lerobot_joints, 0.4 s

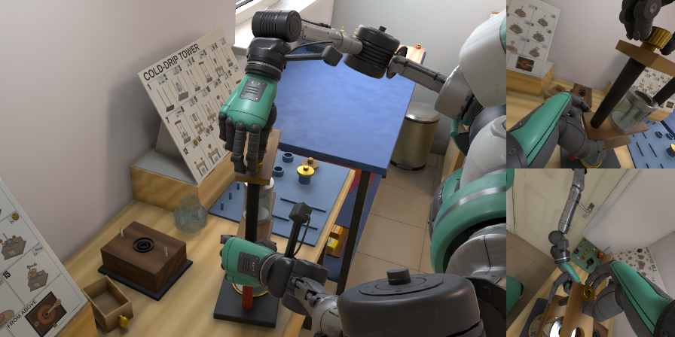R joints 105 17 -74 88 109 -73 -16, 422 111 1158, 0 0 -100, 0 100 0, 29, tips 15 25 124, 24 69 125, 6 68 125, -10 40 66, -22 39 59. L joints -31 119 6 141 149 31 16, 420 117 983, 21 -82 -53, -97 -25 0, 35, tips 16 -11 125, 16 -77 125, 6 -45 62, -10 -43 56, -22 -42 51. Torso joints 270. Base. Camera 186 704 1565, 31 -78 -55, -92 -40 4
{"right_j1.pos": 105.0, "right_j2.pos": 17.3, "right_j3.pos": -74.3, "right_j4.pos": 88.0, "right_j5.pos": 109.1, "right_j6.pos": -73.2, "right_j7.pos": -16.3, "right_grip.pos": 30, "right_thumb_x.pos": 14.8, "right_thumb_y.pos": 24.8, "right_thumb_z.pos": 124.4, "right_index_x.pos": 23.5, "right_index_y.pos": 68.6, "right_index_z.pos": 125.4, "right_middle_x.pos": 5.7, "right_middle_y.pos": 68.3, "right_middle_z.pos": 125.3, "right_ring_x.pos": -9.7, "right_ring_y.pos": 40.4, "right_ring_z.pos": 66.1, "right_little_x.pos": -21.5, "right_little_y.pos": 39.4, "right_little_z.pos": 59.4, "left_j1.pos": -31.5, "left_j2.pos": 119.3, "left_j3.pos": 5.6, "left_j4.pos": 140.6, "left_j5.pos": 149.3, "left_j6.pos": 30.8, "left_j7.pos": 15.6, "left_grip.pos": 36, "left_thumb_x.pos": 16.0, "left_thumb_y.pos": -11.3, "left_thumb_z.pos": 124.5, "left_index_x.pos": 16.1, "left_index_y.pos": -77.4, "left_index_z.pos": 125.1, "left_middle_x.pos": 6.3, "left_middle_y.pos": -44.9, "left_middle_z.pos": 62.4, "left_ring_x.pos": -10.0, "left_ring_y.pos": -43.3, "left_ring_z.pos": 55.5, "left_little_x.pos": -22.0, "left_little_y.pos": -42.0, "left_little_z.pos": 51.1, "t1.pos": 270.1, "forward.pos": 0.0, "left.pos": 0.0, "turn_left.pos": 0.0}

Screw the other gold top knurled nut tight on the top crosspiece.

{"right_j1.pos": 103.1, "right_j2.pos": 2.1, "right_j3.pos": -70.8, "right_j4.pos": 61.5, "right_j5.pos": 123.2, "right_j6.pos": -97.3, "right_j7.pos": -64.9, "right_grip.pos": 30, "right_thumb_x.pos": 14.5, "right_thumb_y.pos": 24.9, "right_thumb_z.pos": 124.4, "right_index_x.pos": 23.5, "right_index_y.pos": 68.9, "right_index_z.pos": 125.4, "right_middle_x.pos": 5.7, "right_middle_y.pos": 68.4, "right_middle_z.pos": 125.3, "right_ring_x.pos": -9.7, "right_ring_y.pos": 40.4, "right_ring_z.pos": 66.4, "right_little_x.pos": -21.3, "right_little_y.pos": 39.5, "right_little_z.pos": 59.5, "left_j1.pos": -31.5, "left_j2.pos": 119.2, "left_j3.pos": 5.6, "left_j4.pos": 140.7, "left_j5.pos": 149.2, "left_j6.pos": 30.8, "left_j7.pos": 15.6, "left_grip.pos": 21, "left_thumb_x.pos": 18.4, "left_thumb_y.pos": -44.3, "left_thumb_z.pos": 117.6, "left_index_x.pos": 18.7, "left_index_y.pos": -44.7, "left_index_z.pos": 115.4, "left_middle_x.pos": 6.3, "left_middle_y.pos": -44.9, "left_middle_z.pos": 62.3, "left_ring_x.pos": -10.3, "left_ring_y.pos": -42.7, "left_ring_z.pos": 55.6, "left_little_x.pos": -21.6, "left_little_y.pos": -42.0, "left_little_z.pos": 51.2, "t1.pos": 270.3, "forward.pos": 0.0, "left.pos": 0.0, "turn_left.pos": 0.0}
